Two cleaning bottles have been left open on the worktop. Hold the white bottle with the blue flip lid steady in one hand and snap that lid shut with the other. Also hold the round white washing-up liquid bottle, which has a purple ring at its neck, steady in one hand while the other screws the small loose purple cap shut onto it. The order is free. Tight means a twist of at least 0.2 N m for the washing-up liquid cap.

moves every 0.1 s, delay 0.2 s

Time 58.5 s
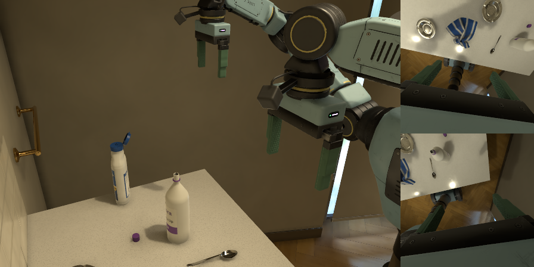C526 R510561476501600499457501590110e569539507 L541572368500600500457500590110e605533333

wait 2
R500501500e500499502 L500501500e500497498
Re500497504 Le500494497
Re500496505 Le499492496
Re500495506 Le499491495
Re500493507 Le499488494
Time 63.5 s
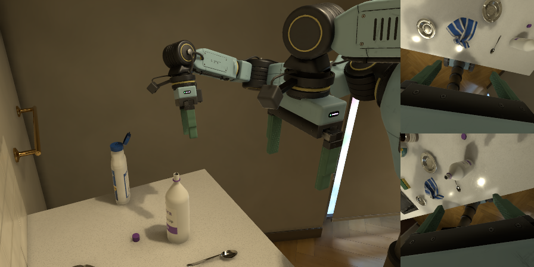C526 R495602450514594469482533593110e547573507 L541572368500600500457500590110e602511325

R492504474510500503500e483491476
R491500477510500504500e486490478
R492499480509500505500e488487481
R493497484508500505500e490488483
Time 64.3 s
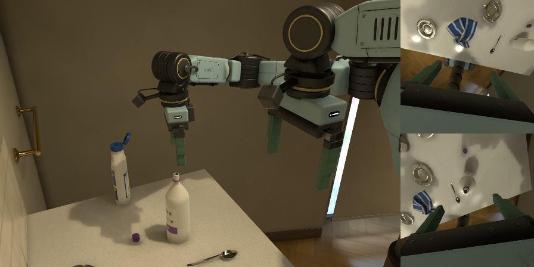C526 R488602432503600496481504598110e535564489 L541572368500600500457500590110e602511325

R498498498502500502500
R499499499
hold
hold
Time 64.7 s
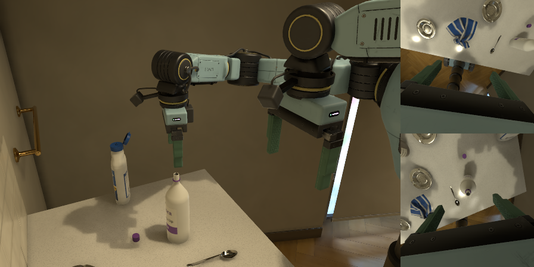C526 R487601430500600500480500598110e534562487 L541572368500600500457500590110e602511325

hold
R500513501500500500460 L494514507501507509500
R500527501500500500460 L487528514502513518500
R500531501500500500460 L485533517503515521500
R500529501500500500460 L485532518503516521500e500503494
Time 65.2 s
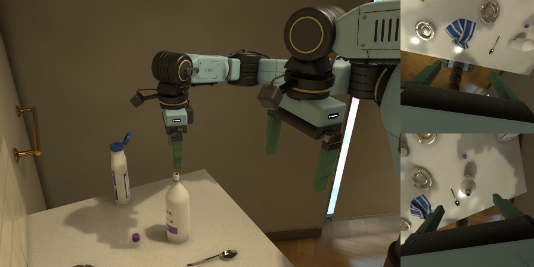C526 R487605431500600500480500598102e535564488 L540576370491600501463496593110e602512323

R500526501500500500470 L486530518502516521500
R500520501 L488528517502515520500
R500511501 L494517512502510512500
L498505504
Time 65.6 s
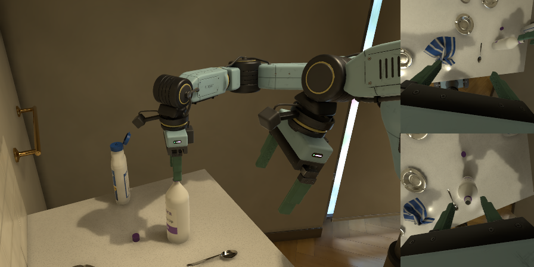C526 R487617431500600500480500598050e535568488 L533590378462592510489485598110e601513322

hold
R500500500 L500500500
R500500500500500500460
R500501500500500500460
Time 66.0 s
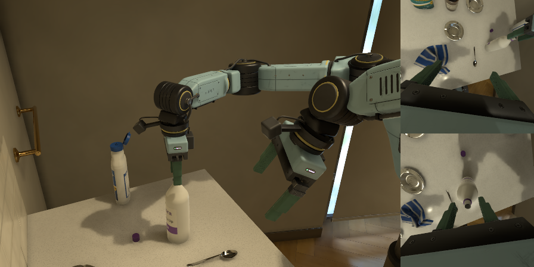C526 R487619431500600500480500598050e535569489 L532593380456589513496483599110e601514322

R500500500500500500460
R500500500500500500470
hold
hold
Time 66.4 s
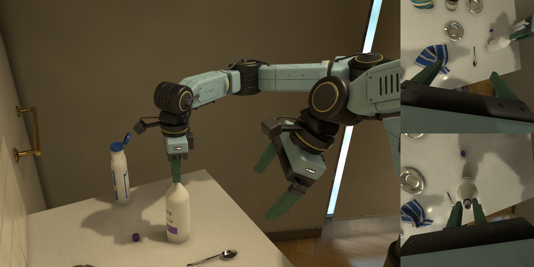C526 R487619431500600500480500598014e536569489 L532593380456589514496483599110e601514322

R500498500 L499502501500501502500
R500489500 L494513507501506509500
R500479500 L489523513502512516500
R500476500 L490526517502515517500
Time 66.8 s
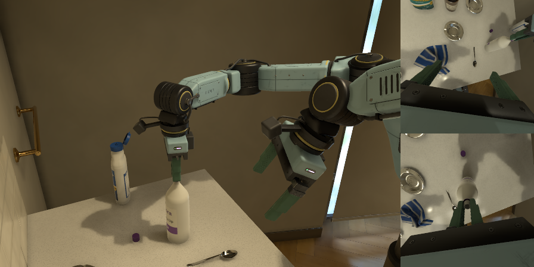C526 R487619431500600500480500598014e535568489 L531594380453587514499483599110e601514322

R500476499 L492525517502514517500e484535486
R500481499 L494519513502511514500e486543477
R500490499 L496509505502505507500
hold
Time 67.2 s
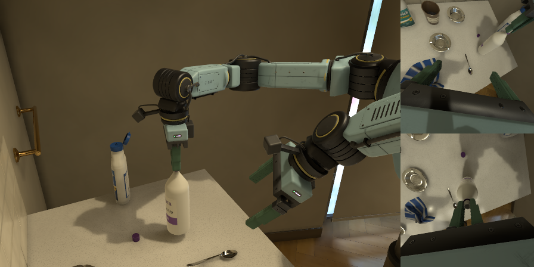C526 R487609431500600500480500598014e535565488 L527605387438573528523483596110e595526319

hold
hold
R513499486 L495512508501507509500
R525499475 L491523516502513517500
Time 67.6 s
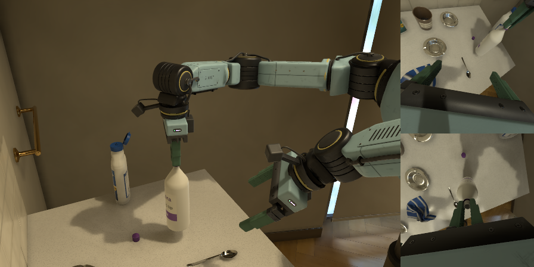C526 R487608431500600500480500598014e535565488 L527606388436571530526483595110e594528318

R524499475 L492523515503512517500
R518499482 L494516512503510514500e500560482
R516499486e499498497 L495514513502509512500e506568482
R516499485e498502494 L494514512502508511500e515586485
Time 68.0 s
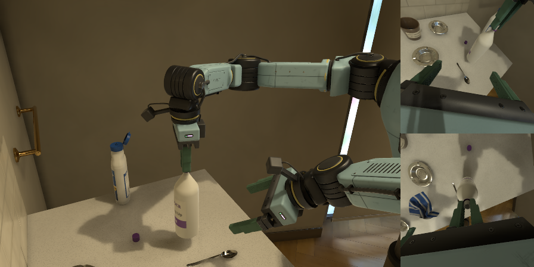C526 R496608422500600500480500598014e534565486 L523614394429556543544488589110e592553310

R519499481e497504491 L492516511502508511500e523595494
R521499478e497502490 L490517510501508512500e526587507
R518499483 L487518514501507511500e520566518
R509499492 L480518520501505508500e507542528
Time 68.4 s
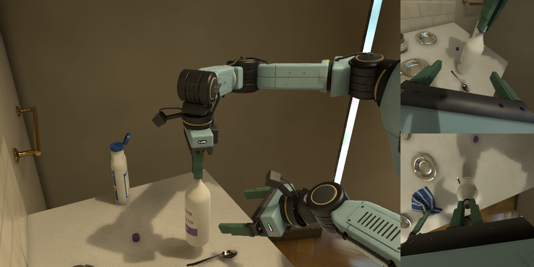C526 R504608415500600500480500598014e533566482 L520621399427543553557494582110e600589308

R502499499 L474517524501504505500e496526535
L472515525501502503500e491515538
L473513524e487505538
L477510521
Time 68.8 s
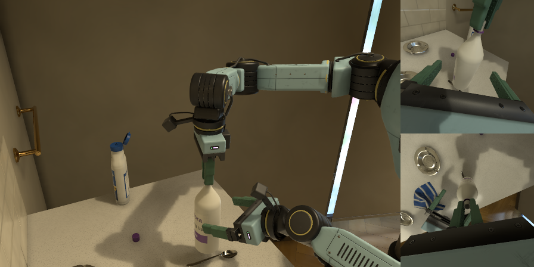C526 R507608412500600500480500598014e533566481 L511630408428535559563500577110e599602322

L483507516
R500499499 L491503508
hold
hold
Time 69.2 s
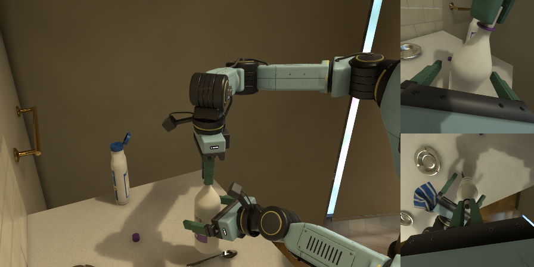C526 R507608412500600500480500598014e533566481 L502634416427534559563500577110e595601333

hold
L500500501500500500460
L500500500500500500460
L500500500500500500460
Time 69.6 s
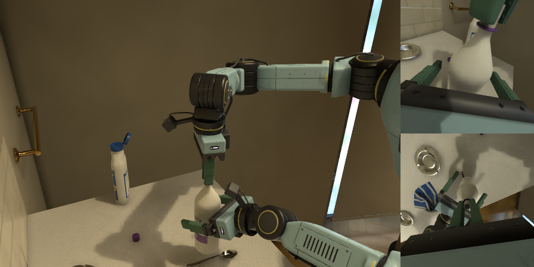C526 R507608411500600500480500598014e533566481 L502634416427534559563500578108e595601333

L500500500500500500460
L500499500500500500460
L501499501500500500490
R500499500 L501499501500500500490
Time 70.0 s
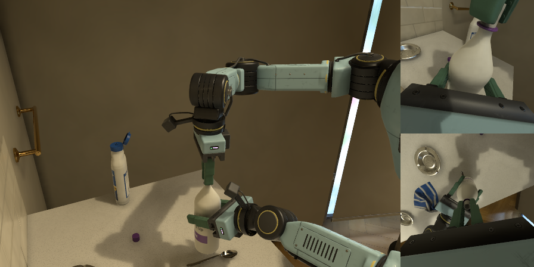C526 R507608411500600500480500598014e532566481 L501634416427534559563500578062e595601333

L501500501500500500490
hold
hold
hold
hold
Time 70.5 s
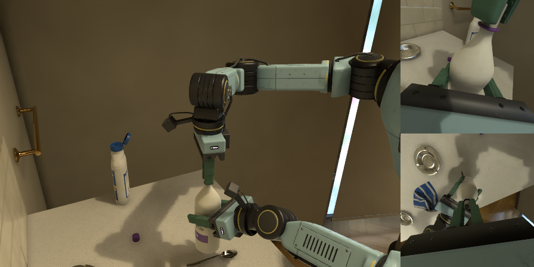C526 R507608412500600500480500598014e532566481 L502634416427534559563500578062e595601333

R500500500499501500536
hold
hold
R500500500
L500498499
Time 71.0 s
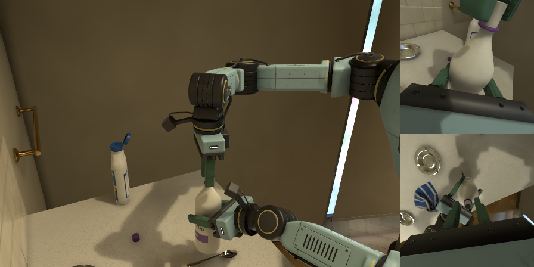C526 R507608411500600500481500598047e533566481 L502634416427535559563500578062e595601333

hold
R497495501500500501500
R488481505500500503500
R478476509500500504500
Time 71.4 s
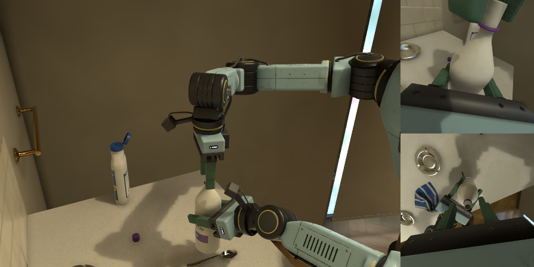C526 R507607412500600500481500598050e533566481 L502634416427535559563500578062e595601333

R471490511499500506500
R467510512499500507500
R466527513499500508500
R467538512498500509500
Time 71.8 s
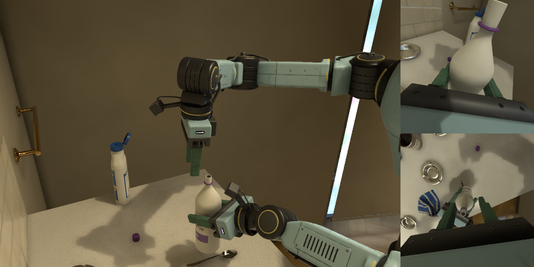C526 R495603416491600498481500598050e533564483 L502634416427534559563500578062e595601333

R469542512498500509500
R469544512498500509500
R469545511498500509500
R469545511499500509500
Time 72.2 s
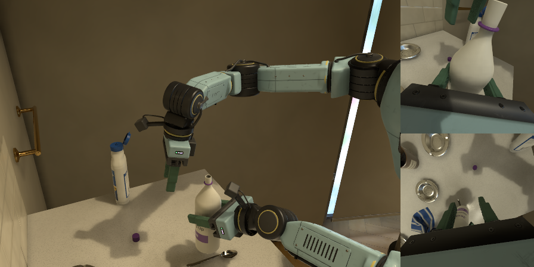C526 R480621421479598496481500598050e535571486 L502634416427535559563500578062e595601333

R469545511499500509500
R469545511498500509500
R469544511498500509500
R475537509498499508500
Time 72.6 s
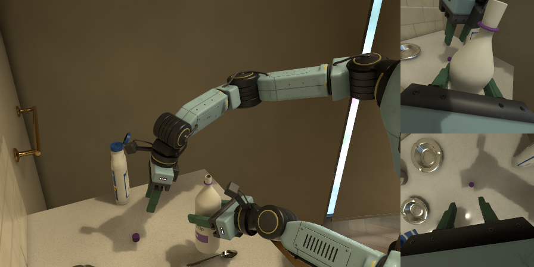C526 R466641427467594494482500598050e536579484 L502634416427535559563500578062e595601333

R487520504
R497505501500500502500
R501500499
hold
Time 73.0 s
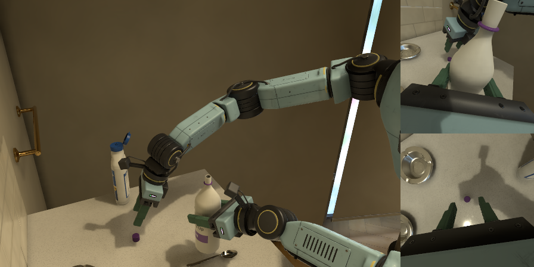C526 R459651429460591492481500598050e536583482 L502634416427534559563500578062e595601333

R499506499
R496517498
R495526497
R495529496
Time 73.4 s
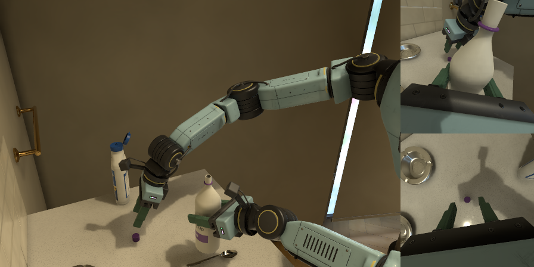C526 R459654429460591493481500598050e536584480 L502634416427534559563500578062e595601333

R495527497
R497522499
R498515500
R500508500
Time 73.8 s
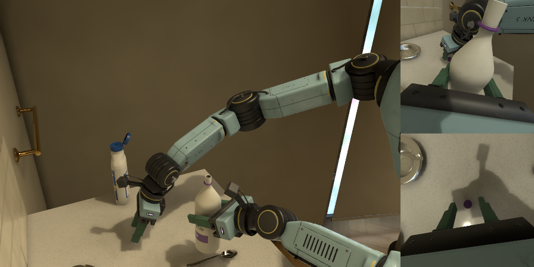C526 R457666428460591493481500598050e536590472 L502634416427535559563500578062e595601333

hold
hold
hold
R500499500500500500460
R500499500500500500460
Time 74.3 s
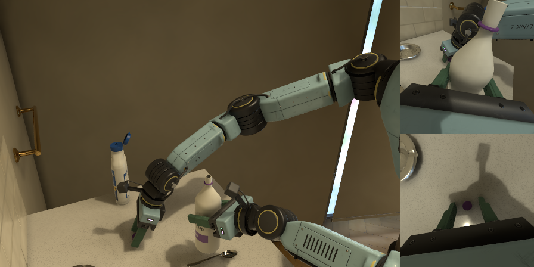C526 R457668428460591493481500598050e537591471 L502634416427534559563500578062e595601333

R500500500500500500460
R500500500500500500466
hold
hold
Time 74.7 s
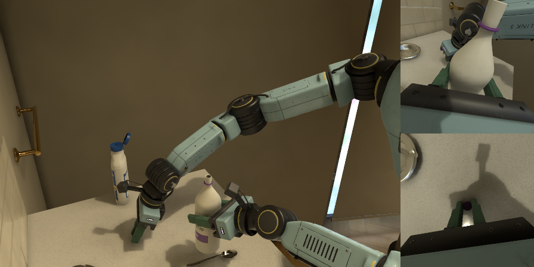C526 R456668428460591493481500598019e536591471 L502634416427534559563500578062e595601333

R500496500
R500486500
R500477500
R500474500
R500478500
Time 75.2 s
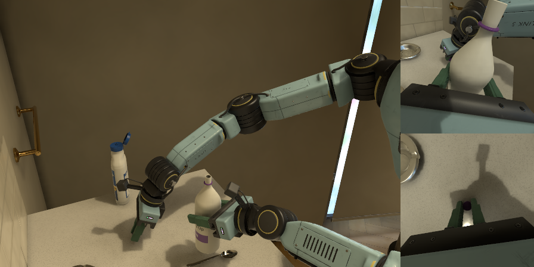C526 R456664427460591493481500598019e536588474 L502634416427534559563500578062e595601333

R500489500
hold
hold
R512481496500495500500
